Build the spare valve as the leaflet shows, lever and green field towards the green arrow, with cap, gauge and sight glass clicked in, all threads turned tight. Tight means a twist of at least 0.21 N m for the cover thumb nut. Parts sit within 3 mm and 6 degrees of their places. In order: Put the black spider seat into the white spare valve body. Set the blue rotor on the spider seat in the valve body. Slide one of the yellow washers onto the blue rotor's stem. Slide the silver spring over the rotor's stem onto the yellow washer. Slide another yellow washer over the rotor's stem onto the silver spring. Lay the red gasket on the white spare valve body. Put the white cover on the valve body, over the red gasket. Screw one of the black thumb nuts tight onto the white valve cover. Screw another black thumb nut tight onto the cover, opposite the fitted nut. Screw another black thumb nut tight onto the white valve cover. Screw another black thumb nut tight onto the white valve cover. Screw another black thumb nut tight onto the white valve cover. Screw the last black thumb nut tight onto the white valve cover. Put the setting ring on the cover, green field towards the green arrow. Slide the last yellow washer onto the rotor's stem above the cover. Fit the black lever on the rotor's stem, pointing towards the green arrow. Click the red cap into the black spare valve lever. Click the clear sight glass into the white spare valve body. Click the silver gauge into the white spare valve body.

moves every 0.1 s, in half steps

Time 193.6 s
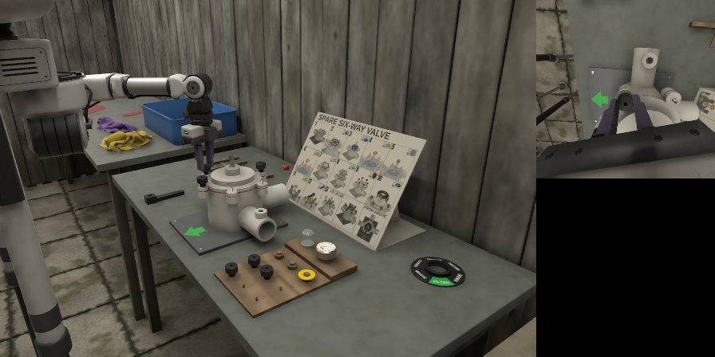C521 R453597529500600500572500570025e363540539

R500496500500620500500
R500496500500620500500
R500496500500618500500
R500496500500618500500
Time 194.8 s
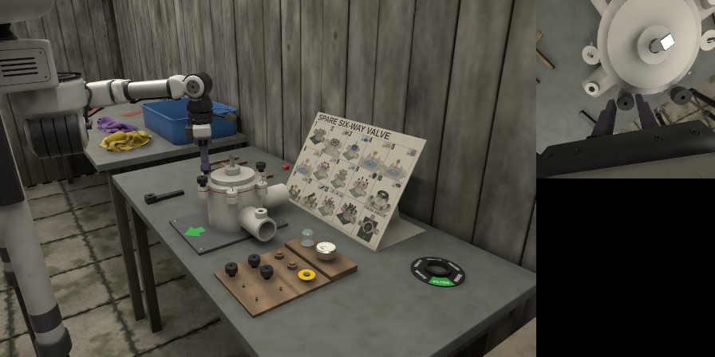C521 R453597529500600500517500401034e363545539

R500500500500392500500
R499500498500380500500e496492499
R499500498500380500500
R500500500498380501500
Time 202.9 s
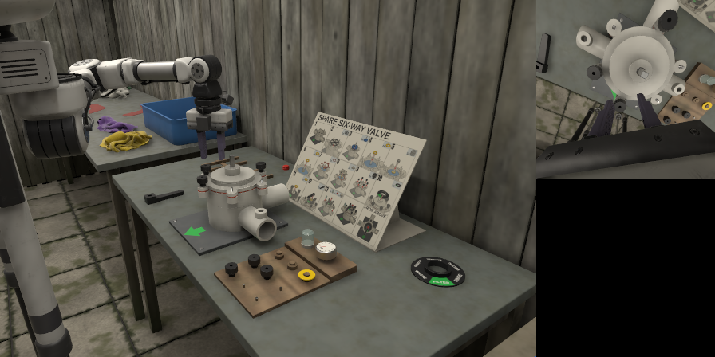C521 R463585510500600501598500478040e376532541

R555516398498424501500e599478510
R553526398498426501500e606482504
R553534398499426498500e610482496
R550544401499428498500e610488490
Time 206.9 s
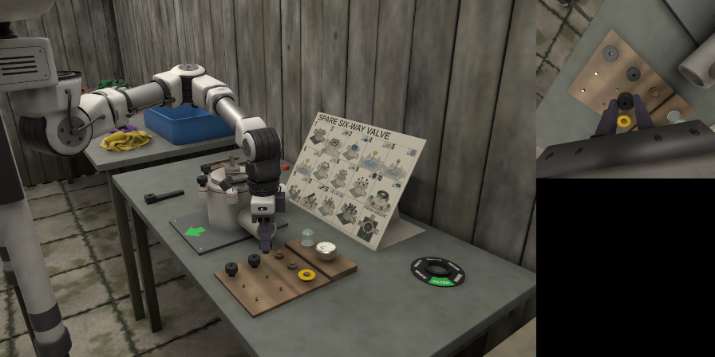C521 R496614453501600500499500600027e448536524

R495434581500424500500
R495438587501420502500
R495438589501420502500
R495440589500420500500
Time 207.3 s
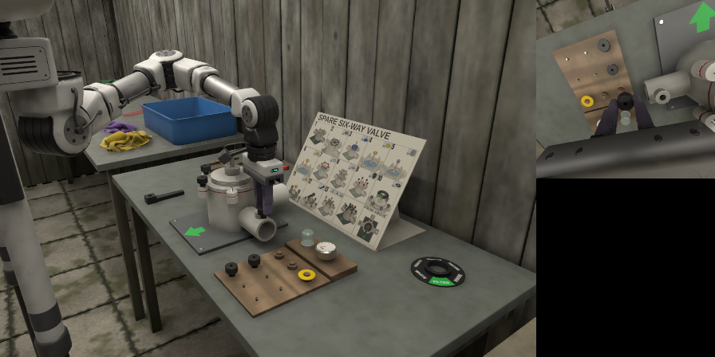C521 R495603468500600500451500587027e434527532

R496444591500418500500
R497448593500418500500
R495450595501416502500
R495454595501414502500
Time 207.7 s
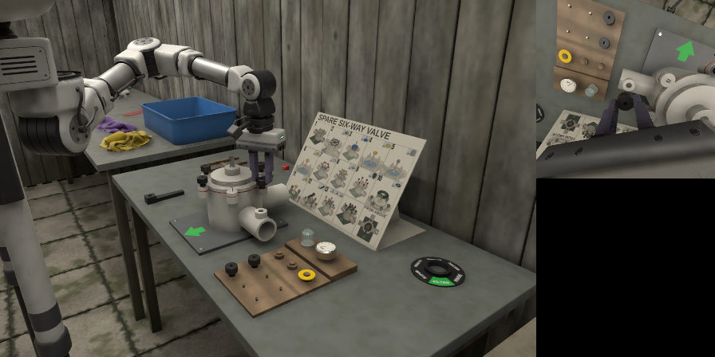C521 R494592487500600500411500546027e419520536

R496464597500412500500e445476506
R497492593500416500500e454490508
R495518581500428500500e467502508
R497526551502456499500
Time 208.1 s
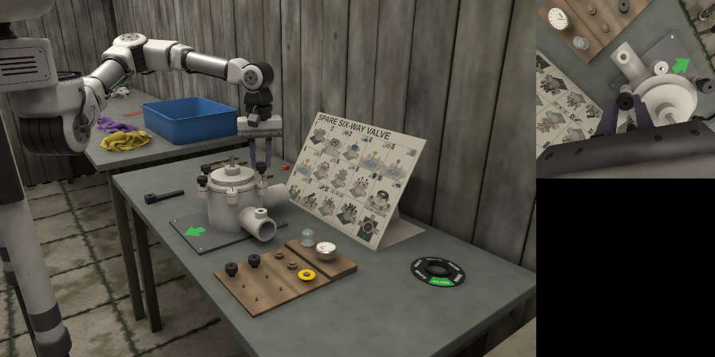C521 R493589506500600499401500489027e410517537

R500518521
R501508502500498500500
hold
hold
hold
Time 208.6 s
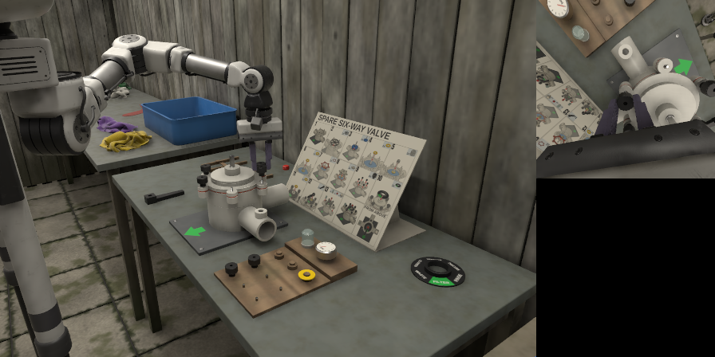C521 R493592508500600500402500482027e409518538

hold
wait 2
R500506500501484502500
R500512500502468501500
R500514500502460501500
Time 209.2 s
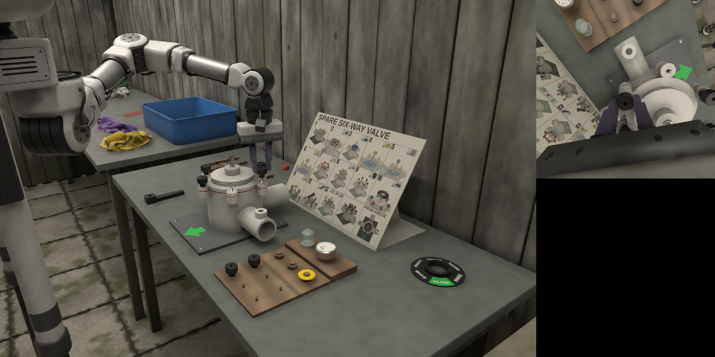C521 R493593508500600500404500471027e410517537

R499514498500460500500
R500512500500458500500
R500510500500458500500
R500508500500460500500
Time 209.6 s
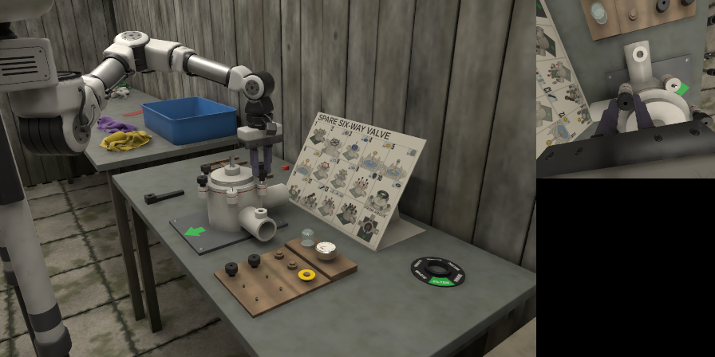C521 R493595508500600501417500445027e411515537

R498508501500460500500
R500508500500460500500
R500508500500462500500
R500506500500476500500
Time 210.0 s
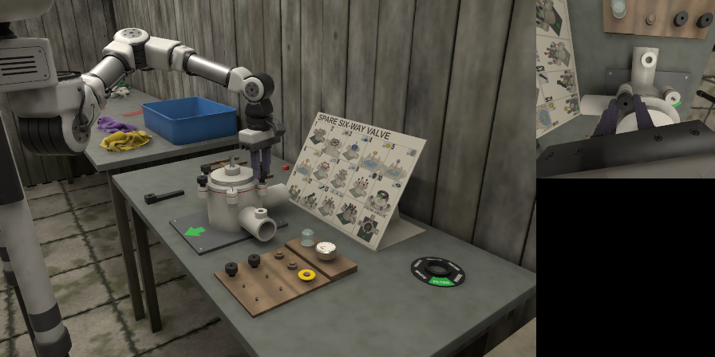C521 R493596508500600501436500423027e411514536

hold
hold
R500504500500544500500
R500502500500592500500
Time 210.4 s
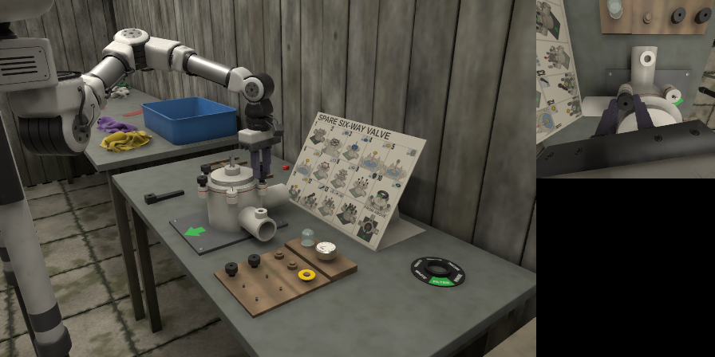C521 R493596508500600501424500435026e411514536

R500502500500618500500e496538514
R500502500500620500500
R500502500498620501500
R500502500498622501500
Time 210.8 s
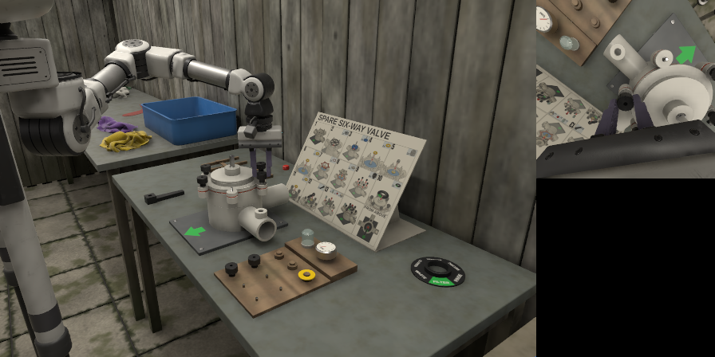C521 R494597508500600500401500512026e410521538

R500502500500622500500
R500502500500620500500
R500502500501620502500
R500502500501620502500
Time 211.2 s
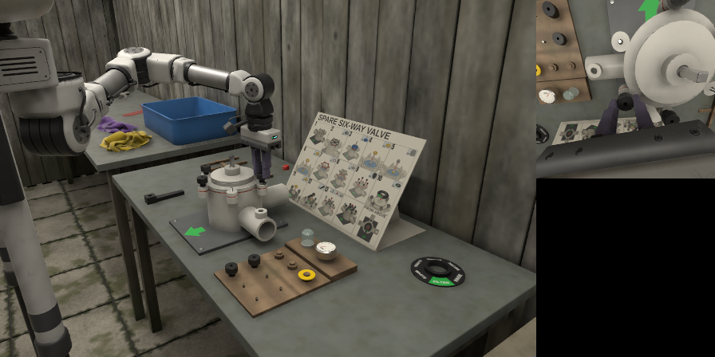C521 R494597508500600500443500582026e410525540

R500502500500620500500
R500502500500618500500
R500502500501618502500
R500502500501618502500
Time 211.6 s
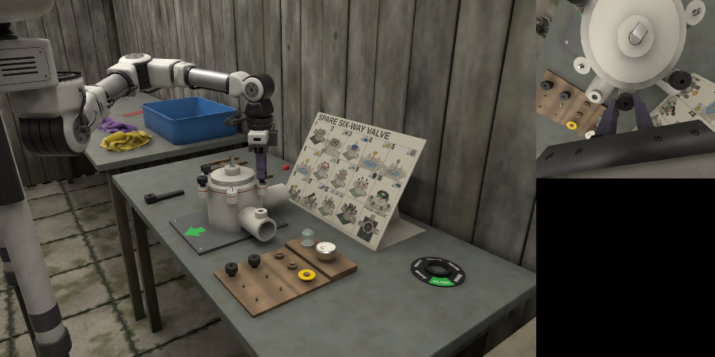C521 R494597508500600500522500598026e410529541

R500502500500620500500
R500502500500620500500
R498502501500620500500
R498502501500618500500
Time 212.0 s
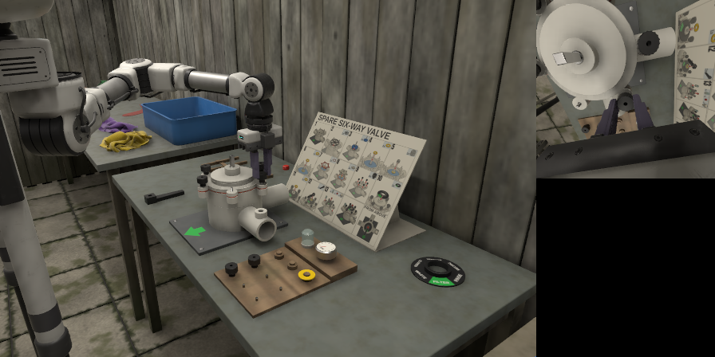C521 R494597508500600500582500558026e410533541

R498502501500618500500
R498502501500618500500
R498502501501620502500
R498502501501620502500
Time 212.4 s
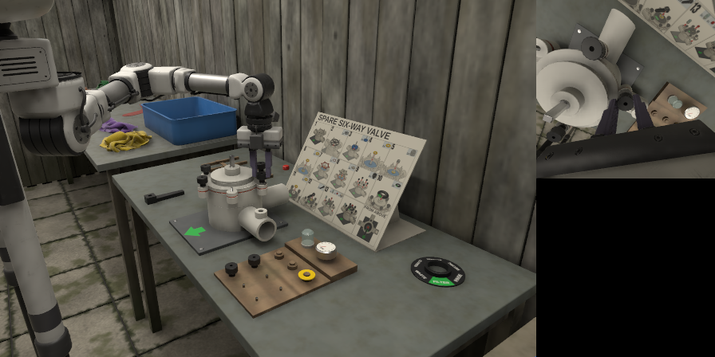C521 R494597508500600500595500468026e410535542

R498502501500618500500
R498500501500618500500
R498500501501620502500
R498500501501620502510
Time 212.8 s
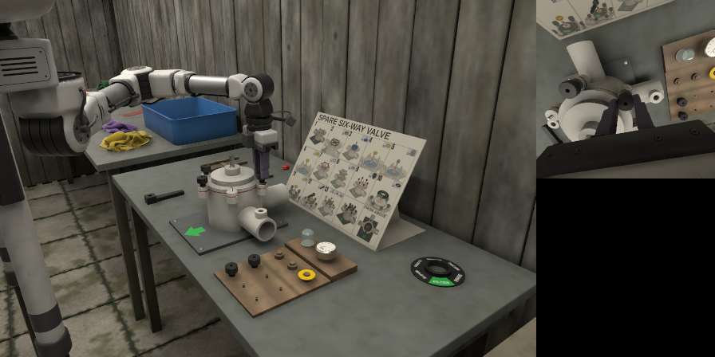C521 R493597508500600500540500408026e410538542

R498500501501618502507
R498500501500602500500
R500500500500526500500e504508499
R502500501500442500500
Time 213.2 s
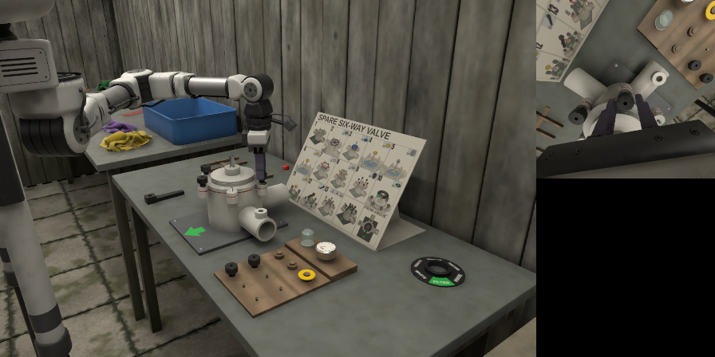C521 R493597508500600500492500400033e410540542

R502500501501392502500
R500500500501382502500
R499500498500380500500e500492500
R500500500502380499500
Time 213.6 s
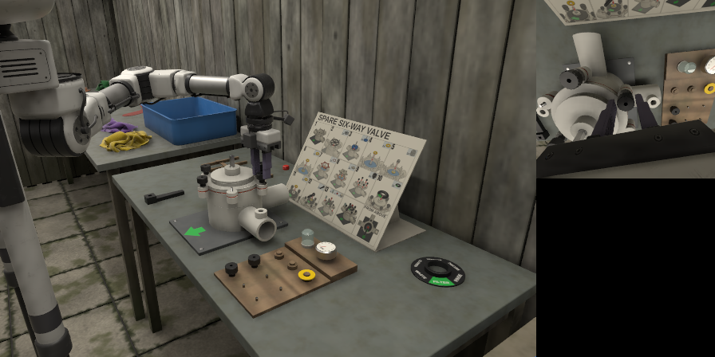C521 R493597508500600500573500431033e410538542

R500500500500382500500
R500500500500382500500
R500500500500380500500
R500500500500380500500
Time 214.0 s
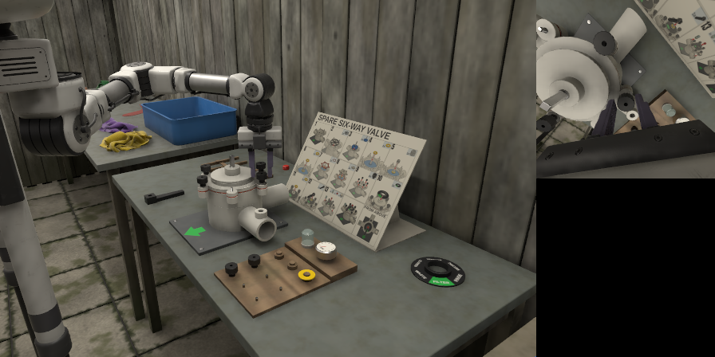C521 R493597508499600500600501508033e410535541

R500500500500382500500e501490498
R500500500502382499500
R500500500502382499500
R500500500500380500500
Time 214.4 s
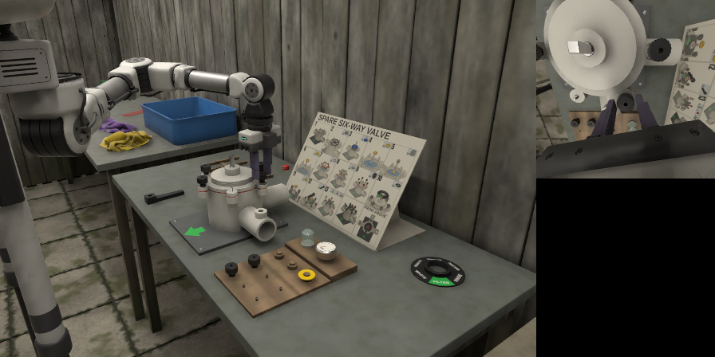C521 R493597508499600501561500579033e410532541

R500500500499380498500e499488498
R500500500499382498500
R500500500500382500500
R500500500500380500500
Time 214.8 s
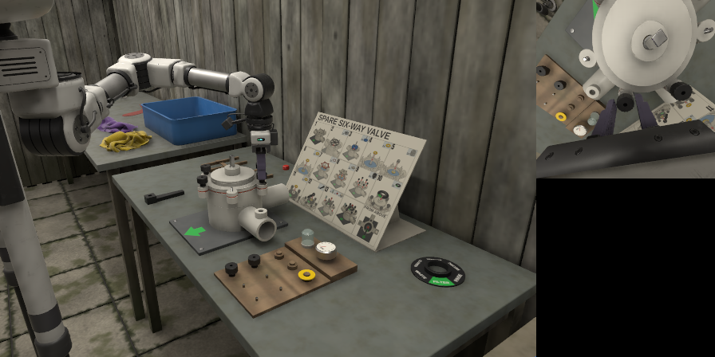C521 R493597508500600500482500598033e410529541

R500500500500380500500
R500500500500382500500
R500500500500382500500e503484495
R499500498500382500500
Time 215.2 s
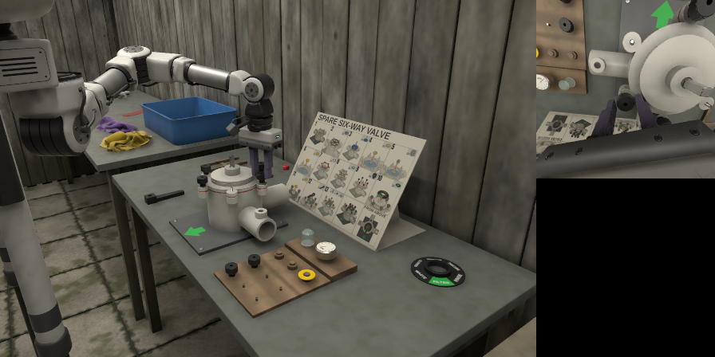C521 R493597508500600500415500553033e410525539

R500500500500380500500
R500498500502380499500
R500500500500382500500
R500500500500382500482
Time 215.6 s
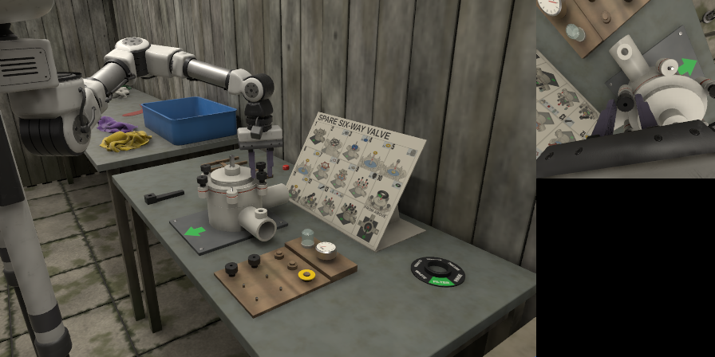C521 R493597508500600500401500483033e410519538

R501500502500380500500e504478493
R500500500500388500500
R500500500500428500500
R500500500500470500500
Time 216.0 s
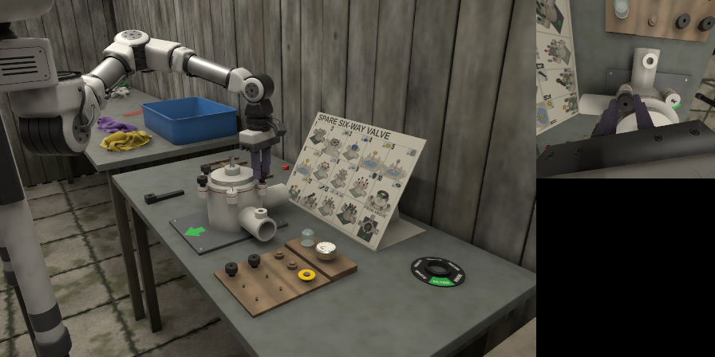C521 R493597508500600500437500422027e411515536

hold
hold
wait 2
R500500500500548500500
R500500500500594500500
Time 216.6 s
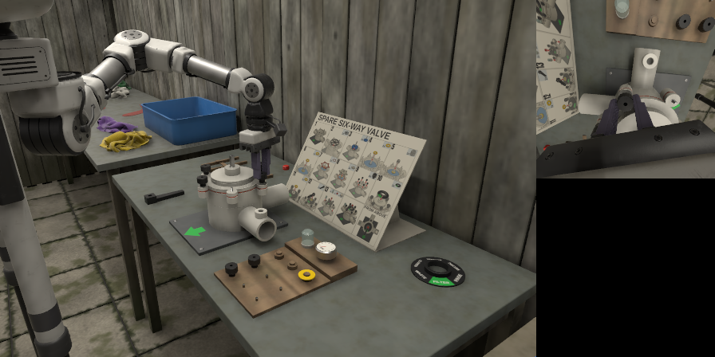C521 R493597508500600501431500427026e411515536

R500500500500618500500
R500500500500618500500
R500500500500618500500
R500500500501618502500
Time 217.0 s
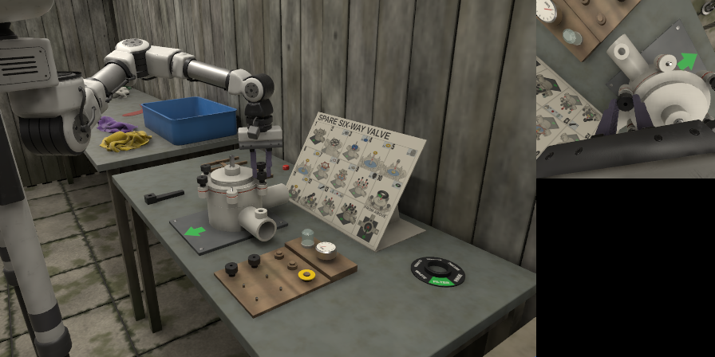C521 R494597508500600500400500491026e410521538

R500500500501620502500
R500500500500620500500
R500500500500620500500
R500500500501618502500e500528506
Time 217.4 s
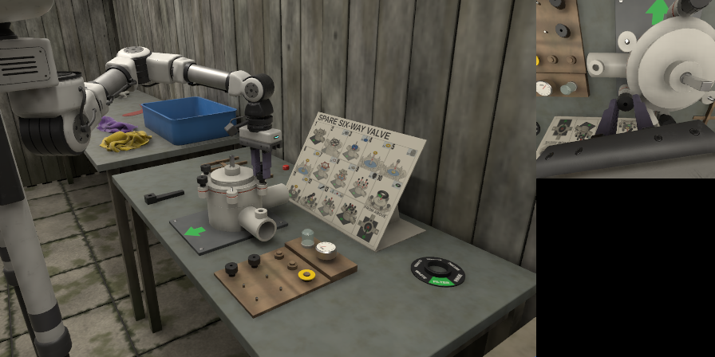C521 R494597508500600500434500575026e410525540

R500500500501618502500
R498500501500620500500
R498500501500620500500
R498498501500618500500
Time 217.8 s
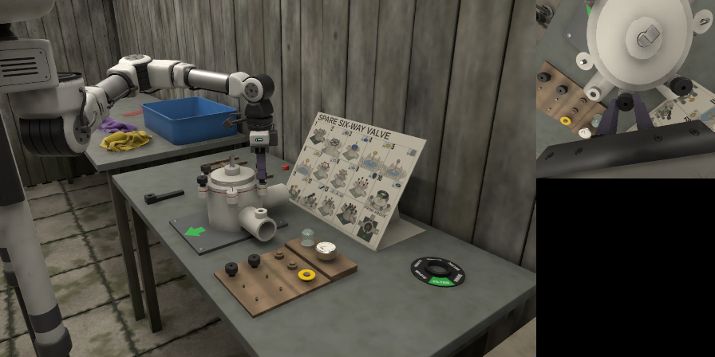C521 R494597508500600500512500599026e410530541

R498498501501618502500
R498498501501620502500
R498498501500620500500
R498498501500620500500
